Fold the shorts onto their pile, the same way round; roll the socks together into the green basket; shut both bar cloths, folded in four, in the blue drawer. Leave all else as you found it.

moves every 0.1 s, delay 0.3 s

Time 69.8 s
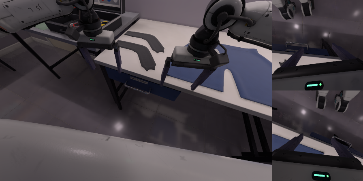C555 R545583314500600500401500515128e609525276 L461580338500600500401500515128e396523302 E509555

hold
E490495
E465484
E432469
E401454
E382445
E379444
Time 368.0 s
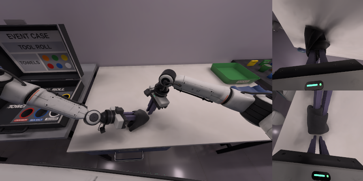C548 R519628321480598493466499594013e595560285 L506626314580552530449535578013e396541296 E505548

R501484500497500506540
R500484500497500507540
R500484500497500507525
R500484500497500507500
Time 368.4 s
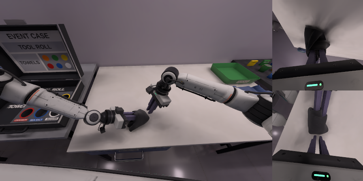C548 R519623321475596491466500594034e597559284 L506626314580552530449535578013e396541296 E505548

R500485500497500507500
R500487500497500507500
R500489500497500507500
R499491500498500507500
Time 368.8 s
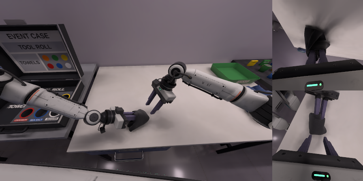C548 R519617321466593487466500594059e600559283 L506626314580552530449535578013e396541296 E505548

R495492498498500506500
R491493496498500505500
R487493494498500505500
R484493492498500505500
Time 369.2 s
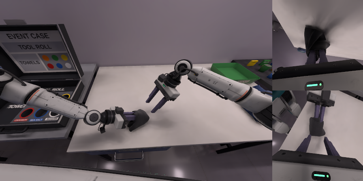C548 R518612321456588484466500594059e603559281 L506626314580552530449535578013e396541296 E505548

R481494491498500504500
R479495490498500504500
R479496490499500505500
R480496491499500505500
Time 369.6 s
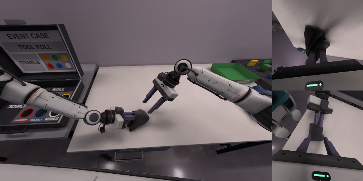C548 R511609317449584481466501594059e601561281 L506626314580552530449535578013e396541296 E505548

R481497492498500505500
R482498492498500504500
R485499493499500504500
R488500495499500503500
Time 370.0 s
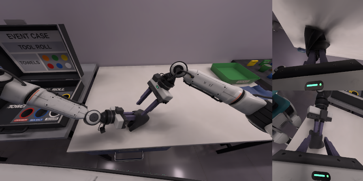C548 R503607314444580479466500594059e600562281 L506626314580552530449535578013e396541296 E505548

R490503497499500502500
R491507497
R492511497
R493511497
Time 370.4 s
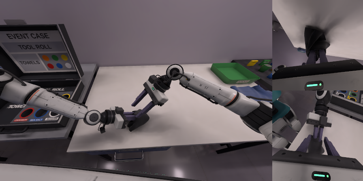C548 R497607311440577478466501594059e597565282 L506626314580552530449535578013e396541296 E505548

R496507498
hold
hold
R500500500
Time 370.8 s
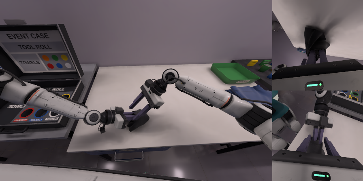C548 R494612310440577477466501594059e595567282 L506626314580552530449535578013e396541296 E505548

hold
R499501500
R498503499
R497504499
R496504499
R496505499
R496505498
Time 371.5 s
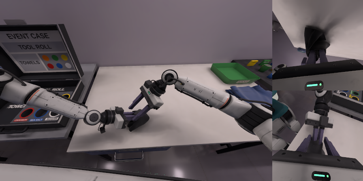C548 R493612310440577477466501594059e595568282 L506626314580552530449535578013e396541296 E505548

R497504498501500500500
R497504499
R497505499
R497504499
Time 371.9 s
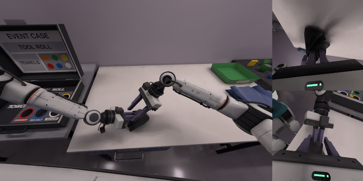C548 R491614309440577477466501594059e594569282 L506626314580552530449535578013e396541296 E505548

R497504499
R496504499
R496504499
R496504499
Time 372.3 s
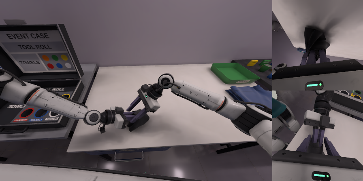C548 R490616308440577478466500594059e593570282 L506626314580552530449535578013e396541296 E505548

R497505499
R497505499
R498503499
hold
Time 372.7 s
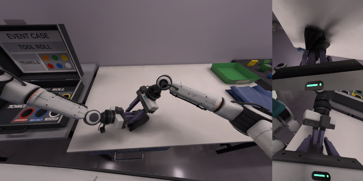C548 R488618308440577478465500594059e592571282 L506626314580552530449535578013e396541296 E505548

hold
hold
L498499499
L496498498
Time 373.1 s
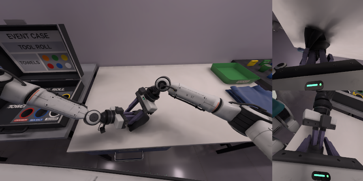C548 R487619308440577478466500594059e591571282 L506626314580552530449535578013e396541296 E505548

L495497498
L496497499
L496497499
L495497498
L495497498
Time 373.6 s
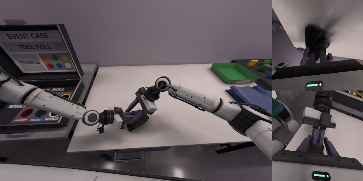C548 R487619308440577478466500594059e591571282 L504625314580552530449535578013e394540294 E505548

L496497498
L495497498
L495497498e490503492
L495497498e490505491
